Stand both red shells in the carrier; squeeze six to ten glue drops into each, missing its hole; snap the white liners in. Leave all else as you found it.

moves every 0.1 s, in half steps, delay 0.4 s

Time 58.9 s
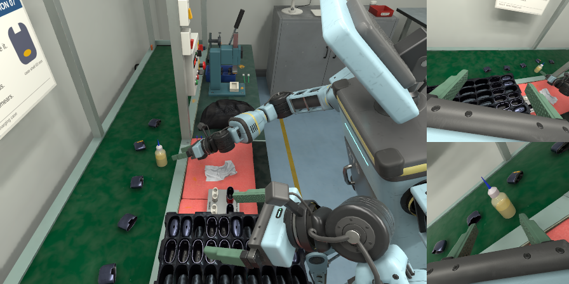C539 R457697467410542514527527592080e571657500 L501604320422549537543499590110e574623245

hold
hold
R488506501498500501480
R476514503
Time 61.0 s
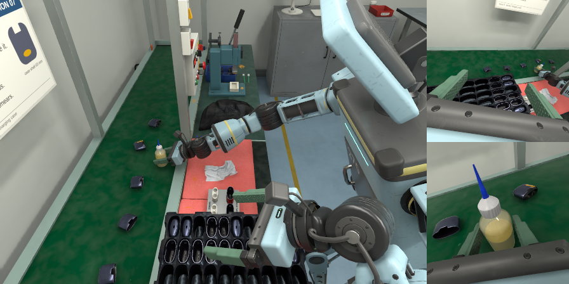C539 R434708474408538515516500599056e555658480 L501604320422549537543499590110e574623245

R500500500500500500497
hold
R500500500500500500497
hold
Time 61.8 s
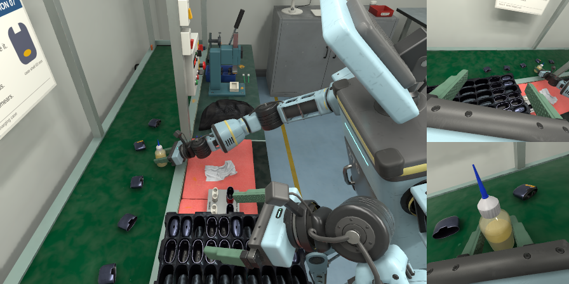C539 R434708474408538515516500599046e555658480 L501604320422549537543499590110e574623245

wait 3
R502488499 L506524513499502490500
R506474498 L514552527496504480500
R510454497498500501500 L521578544492506471500
R517442493492500502500 L527596559486508466500
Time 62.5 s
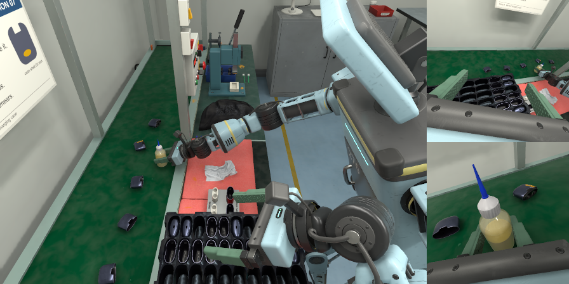C539 R434708474408538515516500599046e555658480 L501604320422549537543499590110e574623245

R526442480479504506500 L521602567481512468500
R532448466463508508500 L514598565478516473500
R540456449447510511500e533512528 L511580553479514479500
R545460439435512514500e536526519 L510556537485508483500
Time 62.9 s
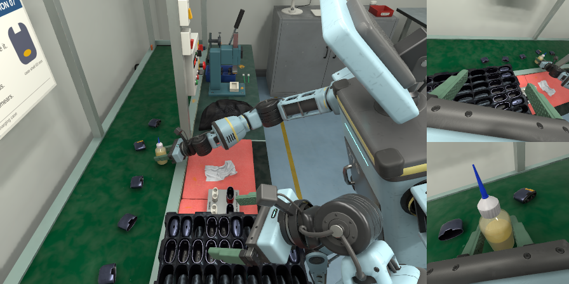C539 R435702473408537515516501599046e556655485 L503614326430561538545496589110e569625248

R549464436432514515500e540536509 L507530517492504492500
R549464436429512514500e538542502
R547464437429510512500 L500500500
R547468437427510508500
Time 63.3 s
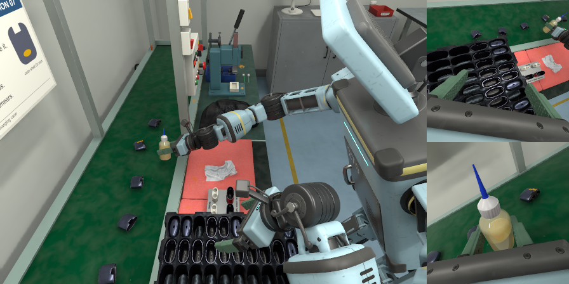C539 R442691466407536510520528594046e562655494 L507635339448579533553499585110e557631258

R549466436427510506500
R550466434429508506500
R548470435429508506500
R548476434426506502500
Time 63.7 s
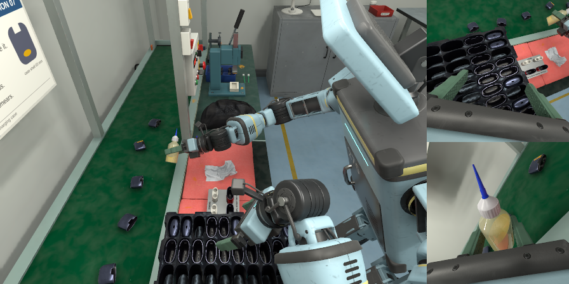C539 R453683452405530501524574563046e571663495 L508639341451582531554500584110e554633261

R549484436427504500500
R549492436429504499500
R549498436429504497500
R550500434426502496500
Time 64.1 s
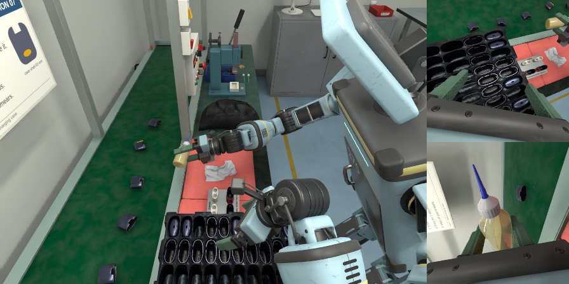C539 R464675438403525492524596513046e578674489 L508639342451582531554500584110e554633261

R550500434427502493500
R550498436427500493500
R550498436427498492500
R550500436428498489500
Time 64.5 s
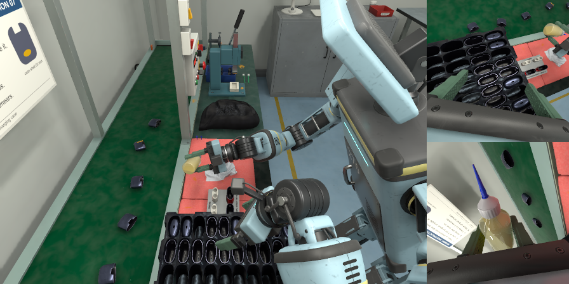C539 R474673426403520484524591466046e588686477 L508639342451582531554500584110e554633261

R549502436432498488500
R544506442437496489500
R533514455452496491500
R523522471469498494500
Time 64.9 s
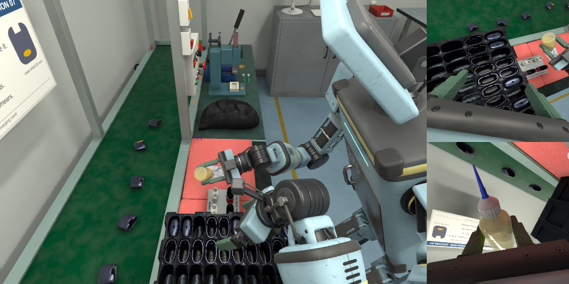C539 R486672411404513474529551419046e602695459 L508639342451582531554500584110e554633261

R511524487486498496500
R503518497
R500510500500500500500
hold
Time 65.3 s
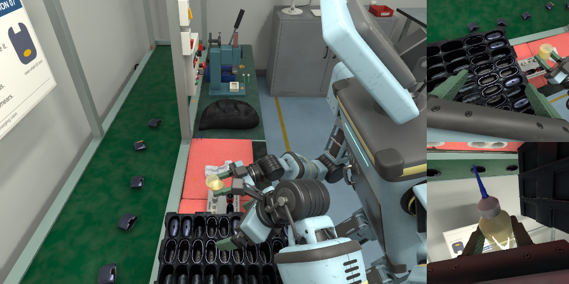C539 R496674399406507467533506406046e614697444 L508639341451582531554500584110e554633261

hold
R500500500
R500500500500500500507
hold
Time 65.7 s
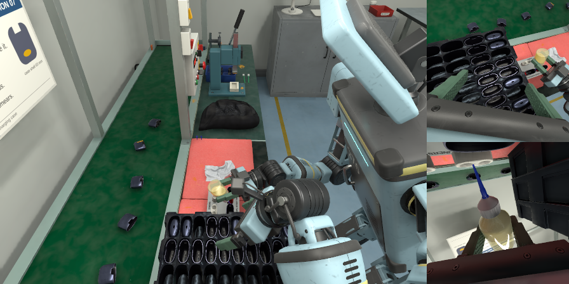C539 R497677397406507466534500406046e617697443 L508639342451582531554500584110e554633261

hold
hold
hold
hold
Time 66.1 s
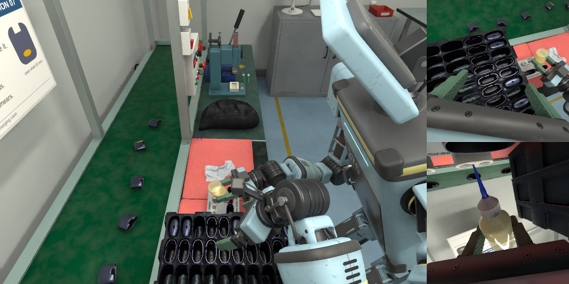C539 R497678397406507466534500406046e617697442 L508639342451582531554500584110e554633261

hold
hold
hold
hold
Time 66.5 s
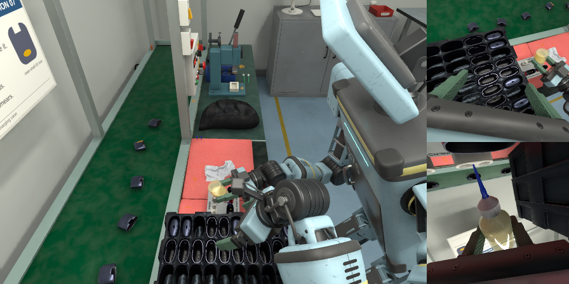C539 R497678397406507466534500406045e617697442 L508639342451582531554500584110e554633261

hold
hold
hold
hold
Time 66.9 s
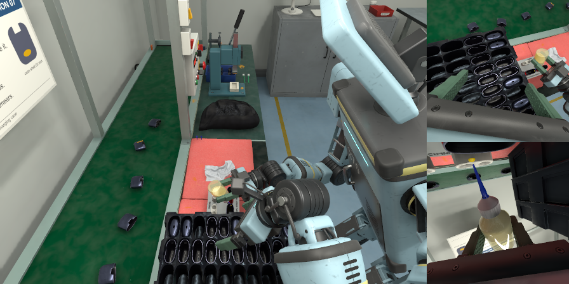C539 R497678397406507466534500406045e617697442 L508639342451582531554500584110e554633261

hold
hold
hold
hold
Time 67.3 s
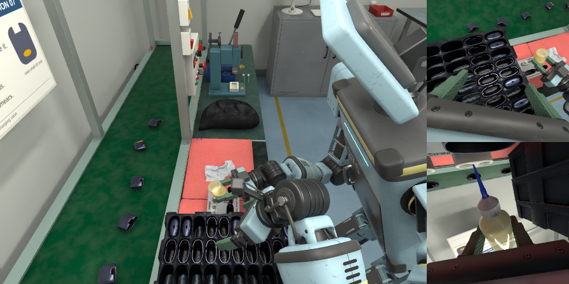C539 R497678397406507466534500406045e617697442 L508639342451582531554500584110e554633261

hold
hold
hold
hold
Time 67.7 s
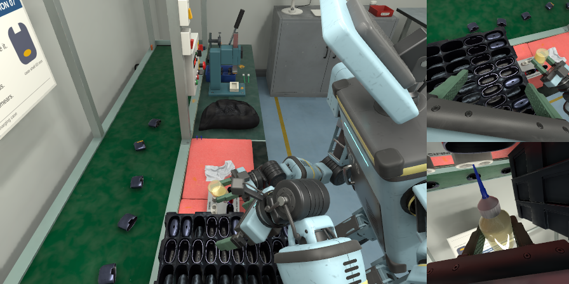C539 R497678397406507466534500406045e617697442 L508639342451582531554500584110e554633261

hold
hold
hold
hold
hold
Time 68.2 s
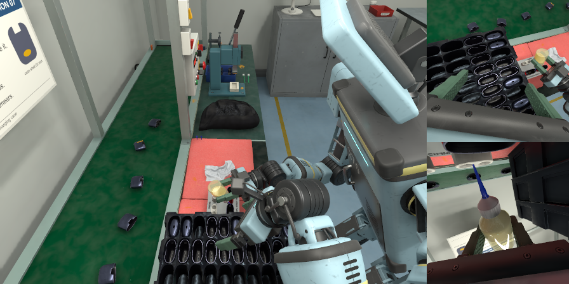C539 R497678397406507466534500406045e617697442 L508639342451582531554500584110e554633261

hold
hold
hold
hold
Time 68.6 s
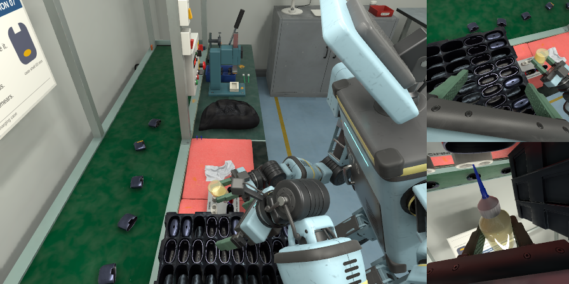C539 R497678397406507466534500406045e617697442 L508639342451582531554500584110e554633261

hold
hold
hold
R500500500500500500509
hold
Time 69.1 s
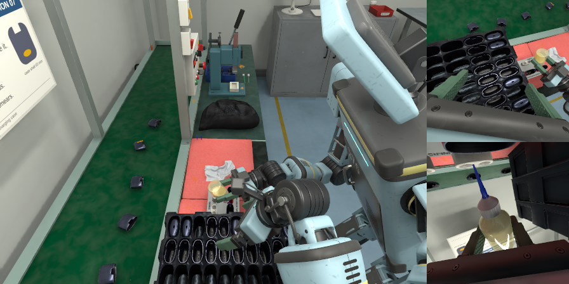C539 R497678397406507466534500406045e617697442 L508639342451582531554500584110e554633261

hold
R500500500500500500509
hold
R500500500500500500509
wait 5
R501498512
R501496525
R500496546
R500496560
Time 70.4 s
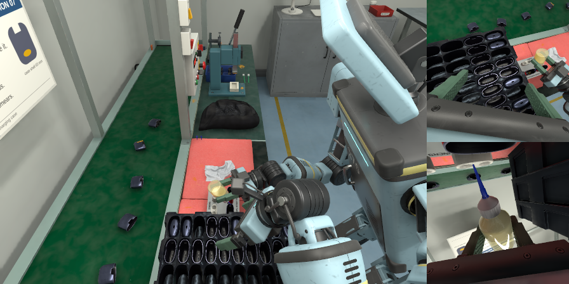C539 R497678397406507466534500406046e617697442 L508639342451582531554500584110e554633261

R500498566
R501502564
R501502549
R501502533
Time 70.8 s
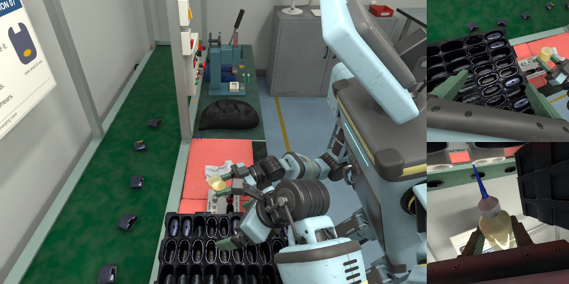C539 R497677404406507466534500406046e617697448 L508639342451582531554500584110e554633261

hold
R499500504
hold
hold
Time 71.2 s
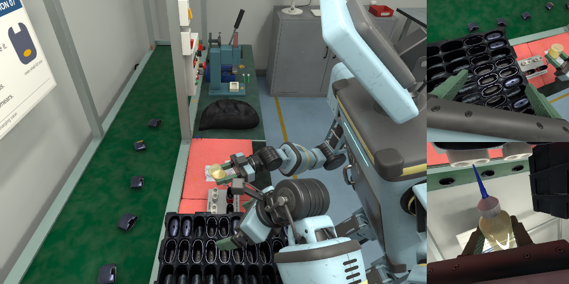C539 R497677416406507466534500406046e618696461 L508639342451582531554500584110e554633261

R500500500500500500507
hold
hold
hold
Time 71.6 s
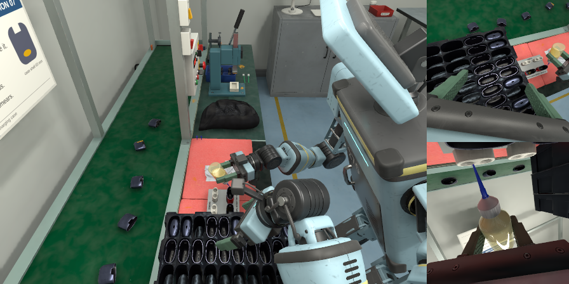C539 R497678417406507466534500406046e618695463 L508639342451582531554500584110e554633261

hold
hold
hold
hold
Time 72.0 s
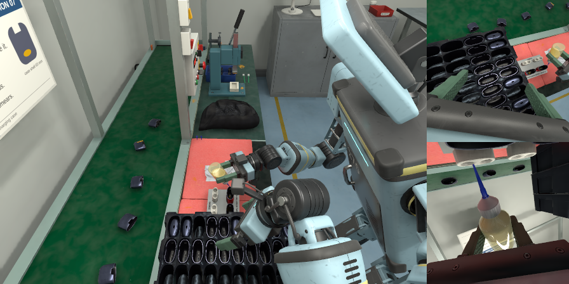C539 R497678417406507466534500406045e618695463 L508639342451582531554500584110e554633261

hold
hold
hold
hold
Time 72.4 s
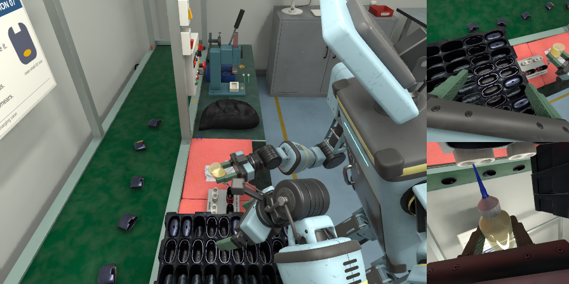C539 R497678417406507466534500406045e618695463 L508639342451582531554500584110e554633261

hold
hold
hold
hold
